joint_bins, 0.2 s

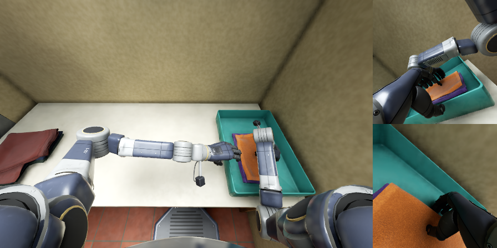R joints 60 17 -50 91 -20 -96 76, 409 -422 38, -1 6 -100, 1 -100 -6, 41, tips 15 18 124, 21 75 125, 4 75 125, -13 76 121, -28 78 109. L joints 19 61 -107 103 30 -19 31, 321 -185 161, 8 -47 -88, -13 87 -48, 58, tips 15 -10 124, 21 -83 125, 4 -83 125, -13 -84 122, -28 -85 109. Torso joints 640. Base. Head 0 52. Camera 109 -1 694, 62 0 -79, 0 -100 0

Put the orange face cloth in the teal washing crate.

141 133 108 128 133 125 136 100 128 130 128 128 126 128 128 125 128 128 125 128 128 125 128 128 128 128 128 128 128 128 153 128 128 128 128 128 128 128 128 128 128 128 128 128 128 128 127 128 128 128 128 128
